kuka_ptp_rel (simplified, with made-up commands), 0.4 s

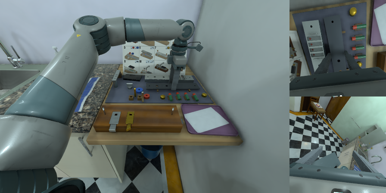R joints 147 -7 0 116 118 -75 36, -146 -2 443, -37 78 -51, 60 61 52, 128. L joints 112 20 -102 81 111 -89 -9, 663 86 22, 0 0 -100, -92 -39 0, 57. Torso joints 528. Base. Head 22 39. Camera 133 33 349, 72 30 -63, 38 -92 0

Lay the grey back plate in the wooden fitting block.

R: PTP_REL {A1 0.13, A2 0.00, A3 -0.01, A4 -0.03, A5 -0.02, A6 0.04, A7 0.05}
L: PTP_REL {A1 2.53, A2 1.31, A3 1.48, A4 2.22, A5 1.66, A6 -2.27, A7 1.40}
L: GRIP(45.4)
